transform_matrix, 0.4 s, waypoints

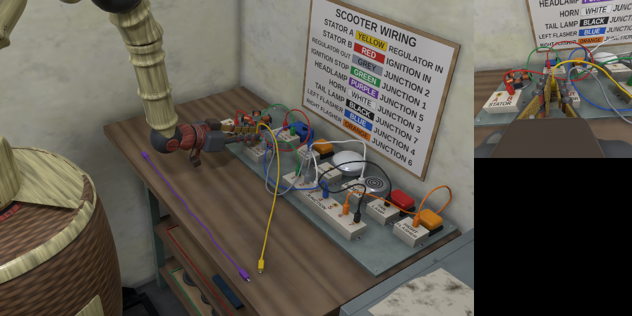R 105 -743 73, -19 -93 -30, -98 22 -4, 11. Base. Camera -707 133 806, 58 -59 -56, -71 -71 0
matrix: -0.106 -0.975 -0.193 0.105 -0.282 0.216 -0.935 -0.743 0.953 -0.044 -0.298 0.073; gripper: 0.011
base: 0.000 0.000 0.000

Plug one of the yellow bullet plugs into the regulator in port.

matrix: -0.106 -0.976 -0.191 0.106 -0.297 0.214 -0.930 -0.741 0.949 -0.042 -0.313 0.062; gripper: 0.000
